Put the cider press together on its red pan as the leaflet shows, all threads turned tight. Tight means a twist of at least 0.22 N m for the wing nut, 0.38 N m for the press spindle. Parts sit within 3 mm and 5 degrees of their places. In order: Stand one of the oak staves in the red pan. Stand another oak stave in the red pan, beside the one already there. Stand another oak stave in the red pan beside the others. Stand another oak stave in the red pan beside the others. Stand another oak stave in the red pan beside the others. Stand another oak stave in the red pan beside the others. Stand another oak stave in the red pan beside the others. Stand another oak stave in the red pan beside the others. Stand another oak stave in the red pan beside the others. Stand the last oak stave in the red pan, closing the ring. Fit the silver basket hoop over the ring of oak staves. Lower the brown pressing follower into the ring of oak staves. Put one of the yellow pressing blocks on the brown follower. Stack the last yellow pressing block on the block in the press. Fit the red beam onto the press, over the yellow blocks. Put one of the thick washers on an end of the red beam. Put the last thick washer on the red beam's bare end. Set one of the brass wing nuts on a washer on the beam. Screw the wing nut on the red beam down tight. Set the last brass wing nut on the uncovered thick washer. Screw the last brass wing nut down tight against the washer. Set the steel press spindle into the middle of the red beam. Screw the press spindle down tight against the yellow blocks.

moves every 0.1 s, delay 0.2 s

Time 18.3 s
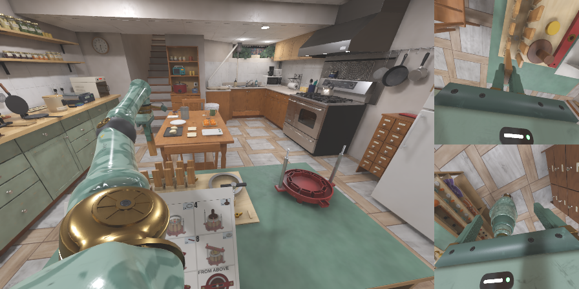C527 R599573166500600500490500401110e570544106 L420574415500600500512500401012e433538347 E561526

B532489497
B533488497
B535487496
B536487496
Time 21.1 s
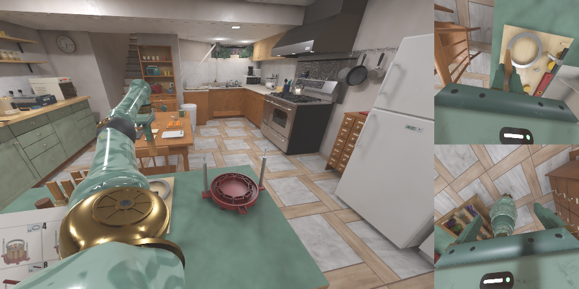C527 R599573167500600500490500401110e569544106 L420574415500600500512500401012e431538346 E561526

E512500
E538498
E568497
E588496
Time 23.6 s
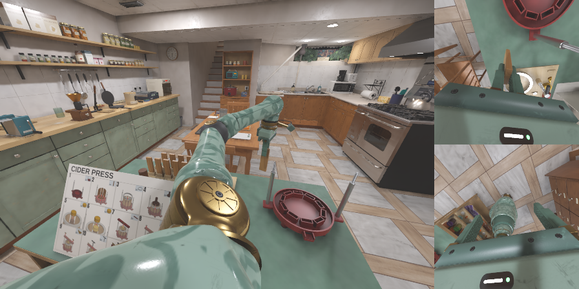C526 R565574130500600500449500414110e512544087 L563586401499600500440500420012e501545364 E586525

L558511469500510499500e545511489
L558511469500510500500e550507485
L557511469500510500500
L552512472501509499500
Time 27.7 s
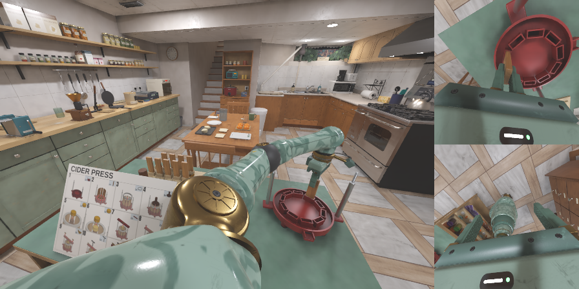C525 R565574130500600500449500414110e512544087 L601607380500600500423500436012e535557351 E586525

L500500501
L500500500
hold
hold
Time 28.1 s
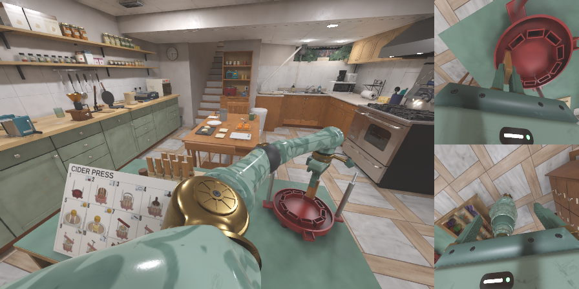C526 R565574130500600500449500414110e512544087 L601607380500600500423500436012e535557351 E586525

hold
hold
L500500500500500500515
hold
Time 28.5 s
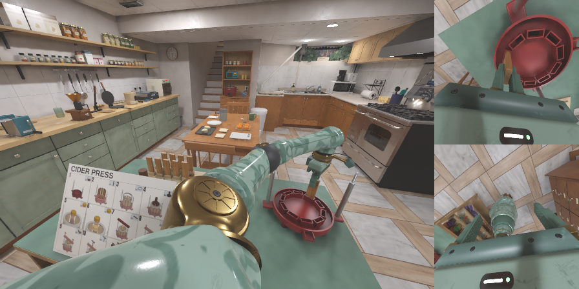C526 R565574130500600500449500414110e512544087 L601607380500600500423500436012e535557351 E586525

hold
hold
L499499500
L499492500
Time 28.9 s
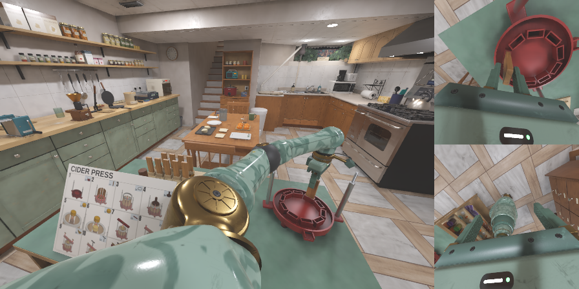C526 R565574130500600500449500414110e512544087 L602608380500600500423500436027e535557351 E586525

L500483500
L500475500
L498471500
L487471504500498500500
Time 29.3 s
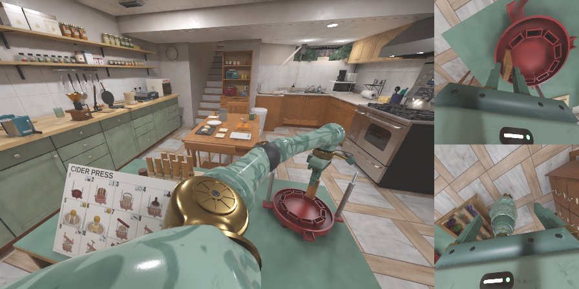C526 R565574130500600500449500414110e512544087 L602602380500600500423500436027e535555351 E586525

L474473508500496500500
L456483514500495500500
L441495518499493501500
L433502520499492501500
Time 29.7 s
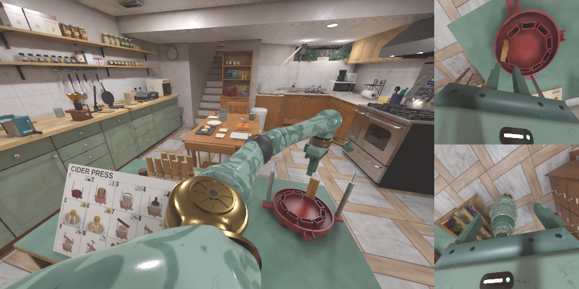C525 R565574130500600500449500414110e512544087 L592591383501600501426501433027e525551357 E586525

L432503520499492500510
L433503520499492500500
L433503520499492501500
L432503520499492501500
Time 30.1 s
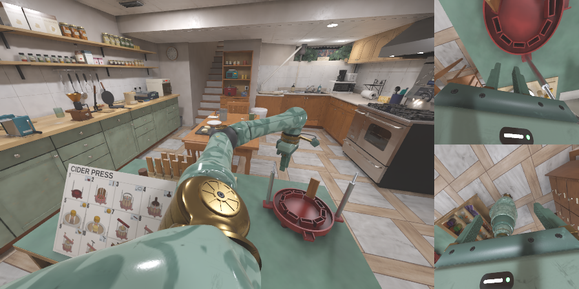C526 R565574130500600501449501414110e512544087 L561593393501600501435501424037e498545364 E586525

L432502520499491500500e449473492
L433502521499491500500e454480489
L434502521500492500500e458485487
L434503520500492501500
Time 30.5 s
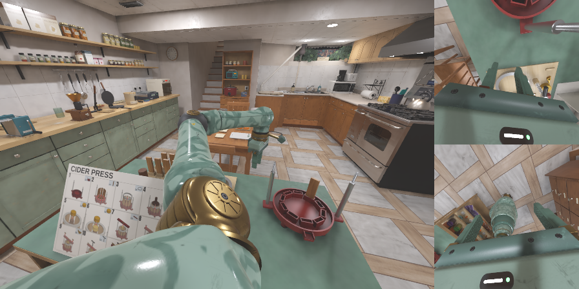C526 R565574130500600501449501414110e512545087 L533594401500600500445500416037e476534361 E586525

L433503520500492501500
L434502520500492500500
L434502521500492500500
L434502521500492500500e478504490
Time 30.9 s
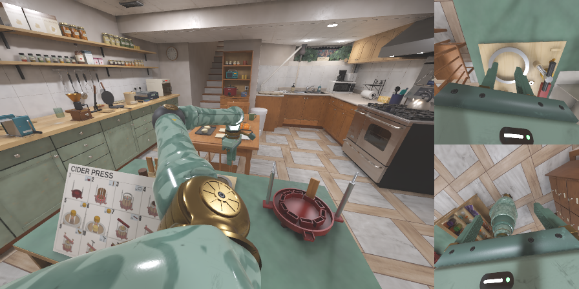C526 R565574130500600501449501414110e512544087 L509595409500600500454500411037e462529355 E586525

L434503520500492501500
L434503520500492501500
L435502520500492501500
L442502519501493501500
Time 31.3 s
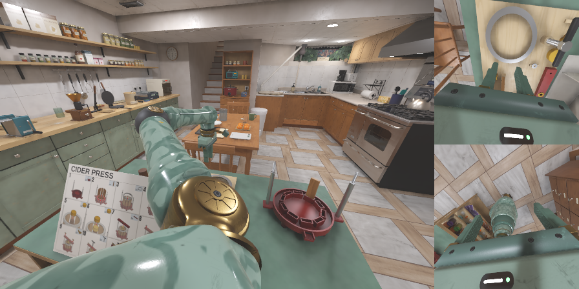C526 R565574130500600501449501414110e512545087 L481597417500600500464500407037e454531351 E586525

L449502516501494500500
L461501512501495500500
L473500509500496501500
L486500506
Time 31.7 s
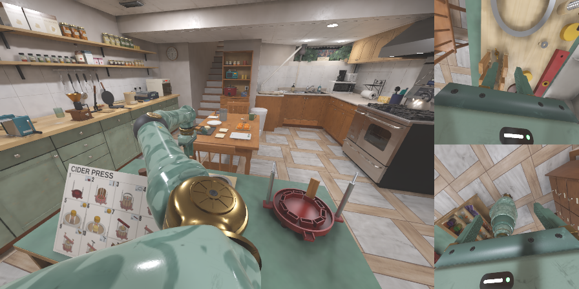C526 R565574130500600501449501414110e512545087 L460598424501600500473500404037e454535352 E586525

L495500503
hold
hold
hold
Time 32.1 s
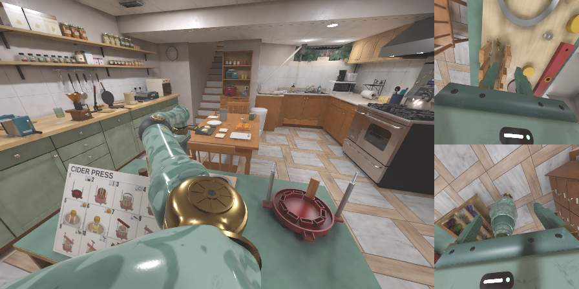C526 R565574130500600500449500414110e512545087 L456598425500600500475500403037e455537353 E586525

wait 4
L500508498
L500518497
L499528497500499500500
L499533498
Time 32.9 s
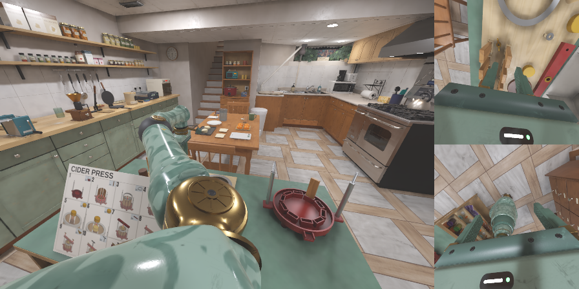C526 R565574130500600500449500414110e512544087 L456600425500600500475500403037e454538353 E586525

L500530498
L500521499
L499511500
L499503500
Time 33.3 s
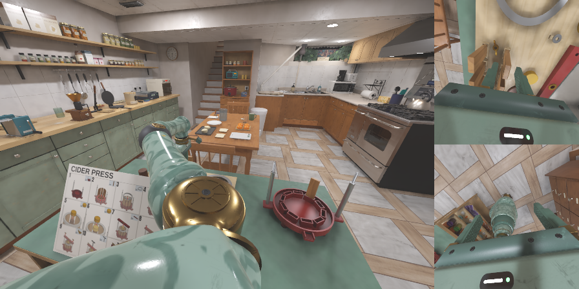C526 R565574130500600500449500414110e512544087 L456613424500600500476500403037e454544353 E586525

hold
L500499500500500500464
hold
hold
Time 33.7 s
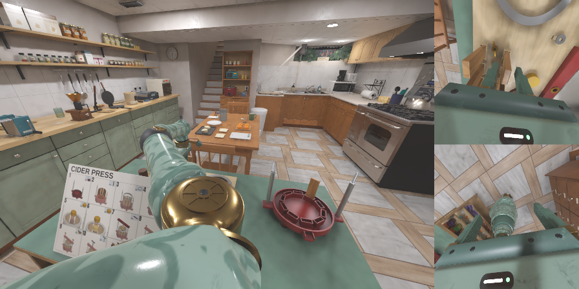C526 R565574130500600500449500414110e512545087 L456614424500600500476500403037e455545353 E586525

hold
hold
hold
L500491500
L500481500
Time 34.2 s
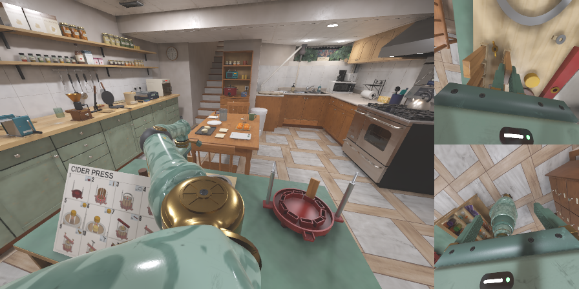C526 R565574130500600500449500414110e512544087 L456614424500600500476500403012e455545353 E586525

L500473499
L503470499500499500500
L518471501500495500500
L537475503500489500500
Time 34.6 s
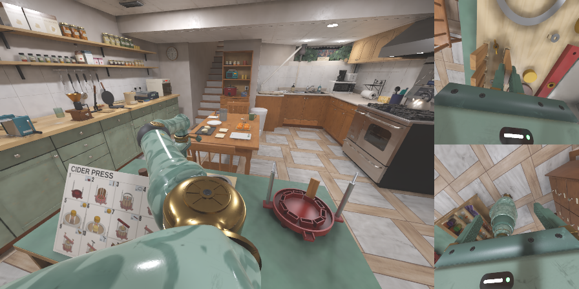C526 R565574130500600500449500414110e512544087 L456604424500600500476500403012e453539352 E586525

L556482505500483500500
L566487506500480500500
L571489504500479499500
L571489501500478499500
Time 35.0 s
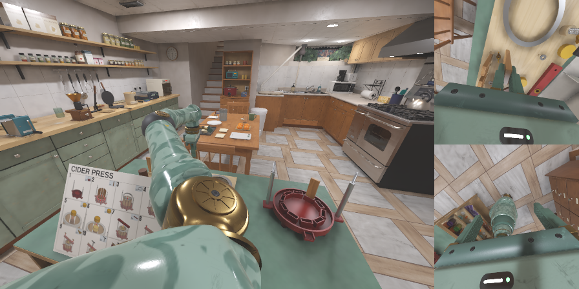C526 R565574130500600500449500414110e512544087 L476596426499600500498500400012e461533356 E586525

L571488496500477500500
L570488491500476500500
L568488484500476499500
L566487477500476499500
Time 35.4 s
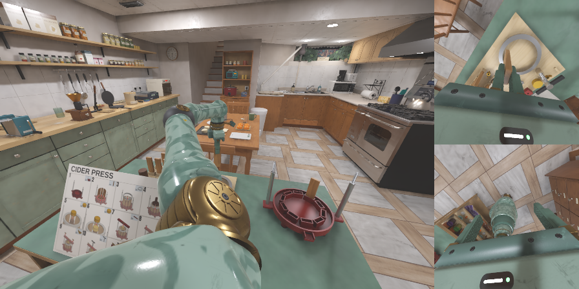C526 R565574130500600500449500414110e512544087 L510590424499600500535500406012e474530360 E586525

L564487471500476499500
L563487467500476500500
L562487464500477500500
L561487463500477499500
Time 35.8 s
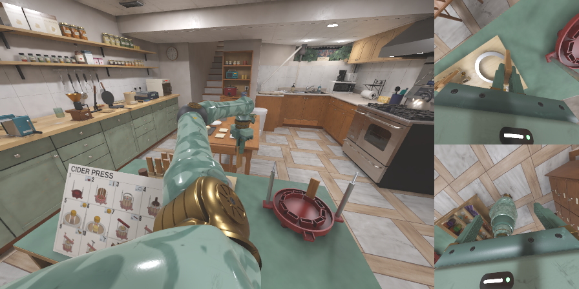C526 R565574130500600500449500414110e512544087 L534585413499600500561501421012e483530362 E586525

L558488464499477499500e535540508
L555489466499477500500e547559504
L556489468500478500500e557553496
L560487466501478500500
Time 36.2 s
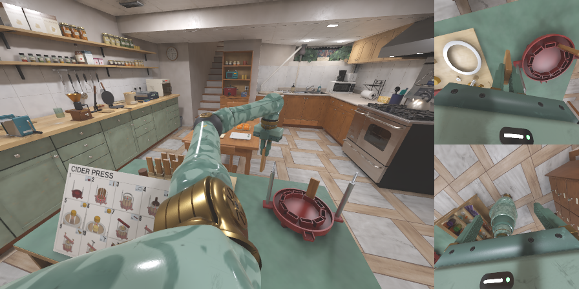C525 R565574130500600500449500414110e513544087 L557581398499600499583500445012e497544364 E586525

L561486464501477500500e555502488
L562484462501477499500e551487486
L561485462501477499500e549479483
L560487463501477499500e550478478
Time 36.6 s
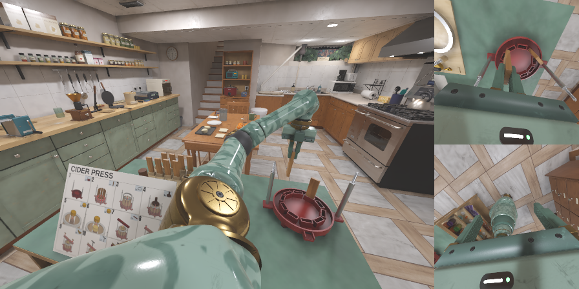C525 R565574130500600500449500414110e512544087 L582576384499600499597501475012e521549359 E586525

L552504469501479499500e541490478
L540528476500484499500
L522548487500491499500
L508556496
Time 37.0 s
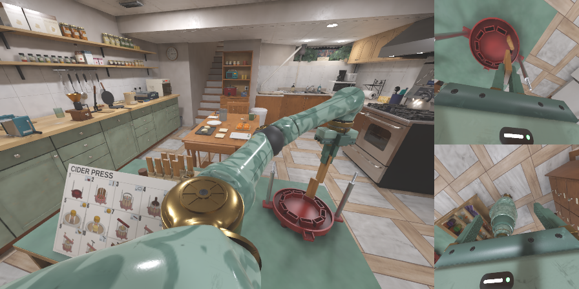C525 R565574130500600500449500414110e512544088 L604578370499600500600501503012e538544351 E586525

L500548501
L499535501
L499519500
hold
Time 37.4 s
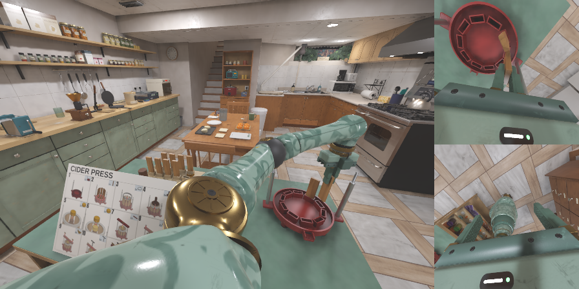C526 R565573130500600500449500414110e512544087 L606597369500600500600500506012e538553350 E586525

L499500501
hold
hold
hold
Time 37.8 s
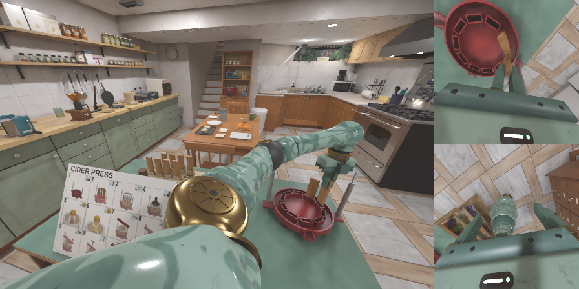C526 R565573130500600500449500414110e512544087 L606599369500600500600500506012e537554350 E586525

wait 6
L499501500500499500500
L499502499
L499504500
L499505500
L499505500
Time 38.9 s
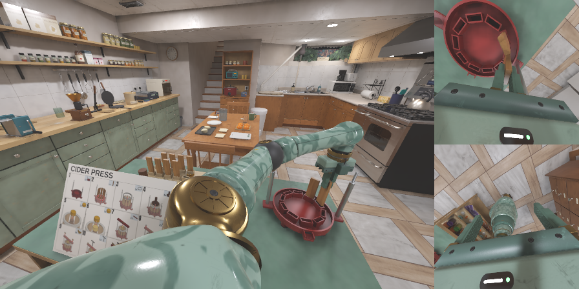C526 R565573130500600500449500414110e512544087 L606600369500600500600500507012e537555350 E586525

L499505500
L500505500
L500505500
L500505500
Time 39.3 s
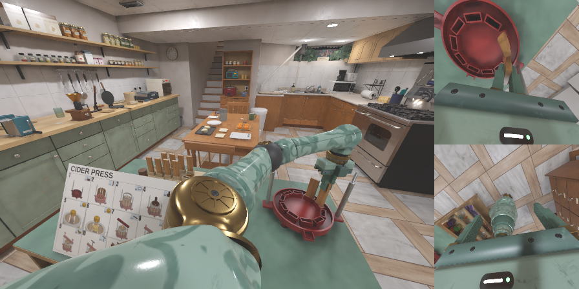C526 R565573130500600500449500414110e512544087 L606603369500600500600500507012e537556350 E586525

L499505500
L499505500
L499505500
L500505500
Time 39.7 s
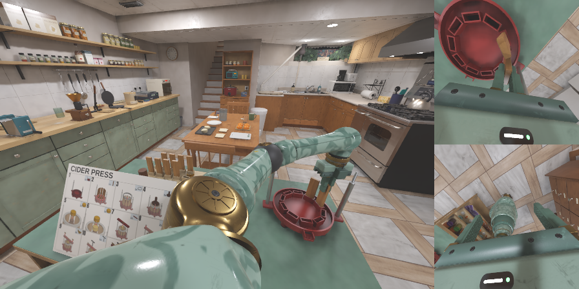C526 R565573130500600500449500414110e512544087 L606605369500600500600500507012e536557350 E586525

L500505500
L500505500
L499506500
L499507500
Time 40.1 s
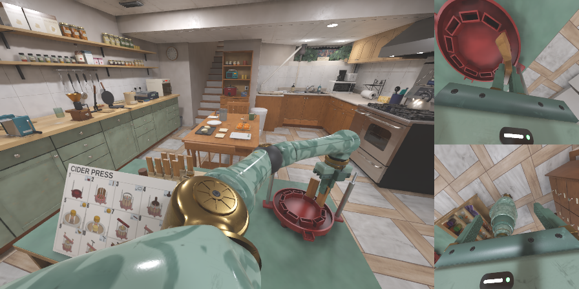C525 R565573130500600500449500414110e512544087 L606607369500600500600500507012e537558350 E586525

L500500501
L500500501
hold
hold
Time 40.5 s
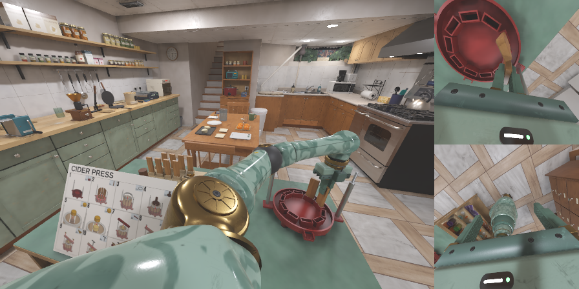C526 R565573130500600500449500414110e512544087 L606607369500600499600500507012e536557350 E586525

hold
hold
L499500500500500500515
hold
hold
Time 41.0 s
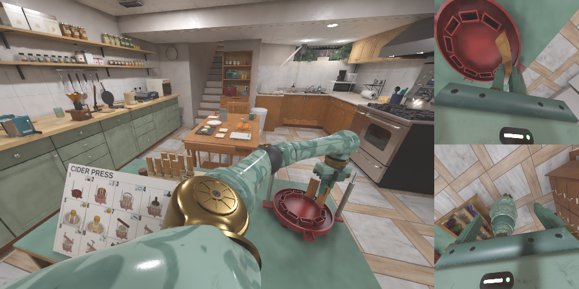C525 R565573130500600500449500414110e512544087 L606607369500600500600500507012e536558350 E586525

hold
L500498500
L500492500
L500483500
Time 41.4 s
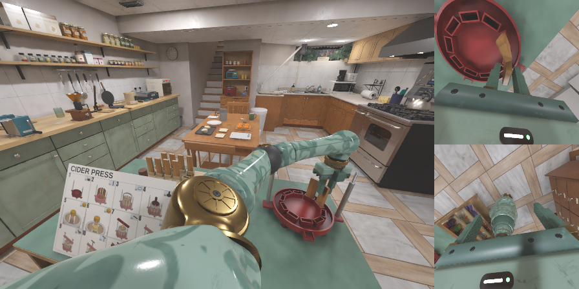C526 R565573130500600500449500414110e512544087 L606607369500600500600500507027e536558350 E586525

L500470500
L500458500
L500447500
L500442500
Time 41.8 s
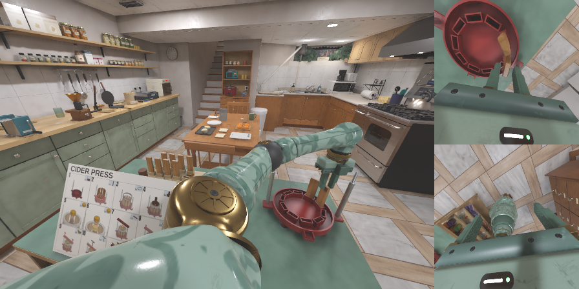C526 R565573130500600500449500414110e512544087 L606595369500600500600500507027e537553351 E586525

L500444500
L500452500
L500465500
L500478500
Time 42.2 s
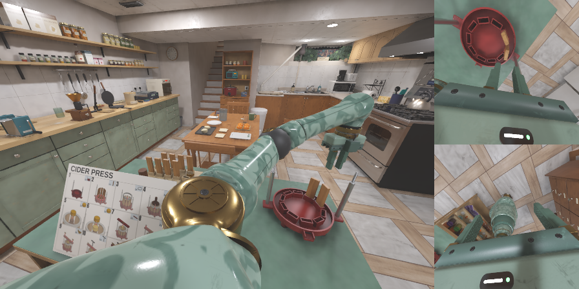C525 R565573130500600500449500414110e512544087 L606573369501600500600500507027e541542349 E586525

L499489500
L499496500
hold
hold
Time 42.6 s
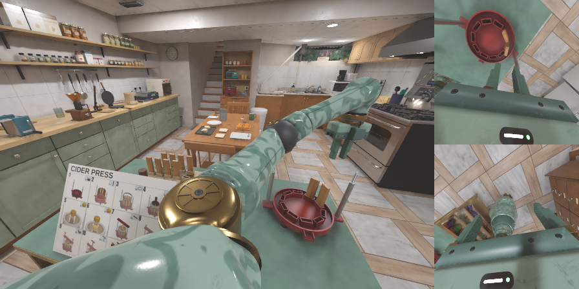C526 R565573130500600500449500414110e512544087 L606567369500600500600500507027e542538347 E586525

B498501500
B491504501
B481507503
B470511504
B461515506
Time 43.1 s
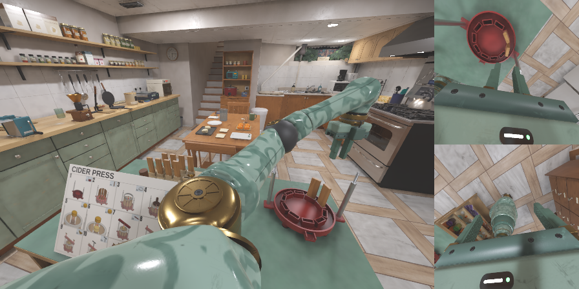C525 R564574130500600501449500414110e511544088 L606567369500600500600500507027e541538347 E586525

B454518507
B448520507
B444522507
B442522508
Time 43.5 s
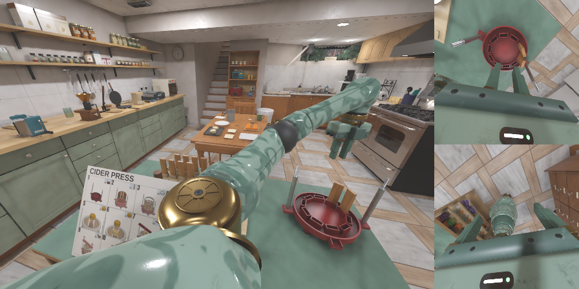C526 R564573130500600500449500414110e512544087 L606567369500600500600500507027e542538347 E586525

B443522508
B445521508
B450520507
B456517506
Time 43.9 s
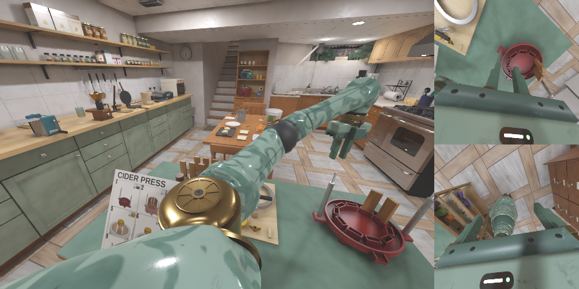C526 R565573130500600500449500414110e513544087 L606567369500600500600500507027e542538347 E586525

B464514505
B473510504
B483506503
hold
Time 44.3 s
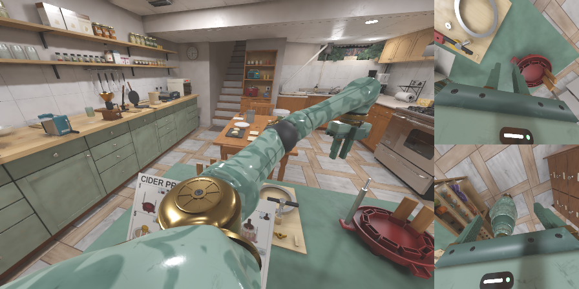C526 R565573130500600500449500414110e513544087 L606567369500600500600500507027e543538347 E586525

hold
hold
hold
hold
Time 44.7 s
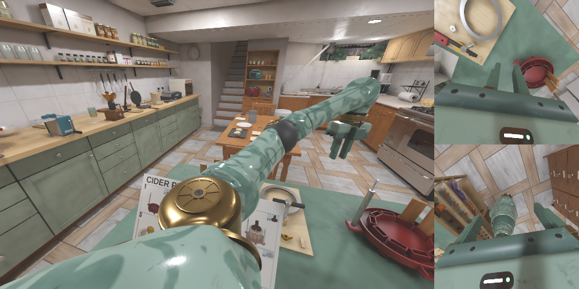C525 R565574130500600500449500414110e512544087 L606567369500600500600500507027e542538347 E586525

E496501
E477507
E450514
E430521
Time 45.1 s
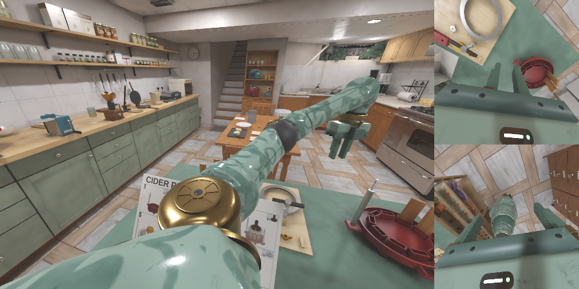C526 R567573132500600500451500413110e515544088 L603567371500600500600500509027e539538348 E585526

E431520
E452514
hold
hold
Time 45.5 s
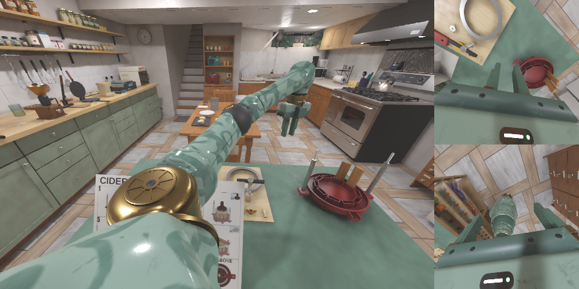C530 R589571153500600500475500403110e551542097 L561565394500600500594500535027e506536355 E569530

hold
hold
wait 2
L491502502500504500500
L480505504500509500500e477503507
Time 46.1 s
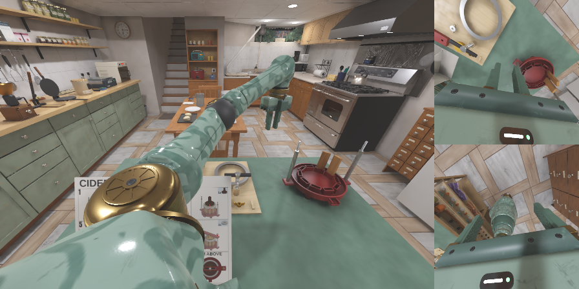C531 R591571156500600500479500402110e555542099 L555565396500600500593500538027e501536355 E567531

L466508507500515500500
L456510508500520500500
L446513510499524500500
L439515512499527500510
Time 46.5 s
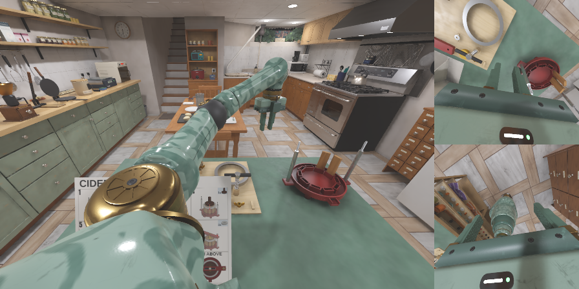C531 R591571157500600500479500402110e555542099 L545567398500600500597500523027e488539359 E567531

L436515513499529500500
L435515513499530500500
L436515512499529500500
L436515512500529500500
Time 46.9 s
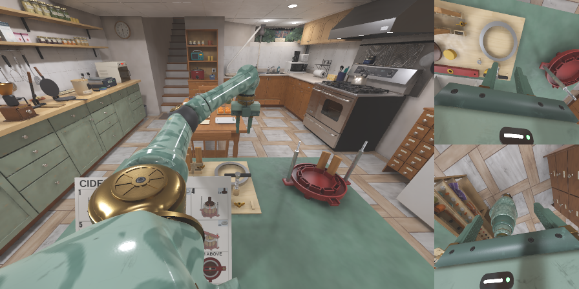C531 R591571156500600501479501402110e555542099 L517575404500600500598500478037e465542359 E567531

L436515513500529500500
L436515513500529500500
L436515513500529500500
L436515513500530500500e472495487
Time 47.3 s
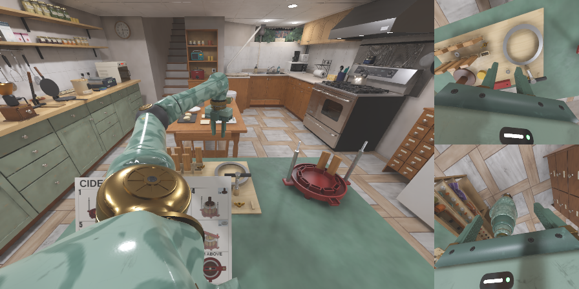C531 R591571157500600501479501402110e555542099 L494580409500600500583500445037e446538354 E567531

L436515513500530500500
L437515512500530500500
L437515512500529500500
L438514512501529500500
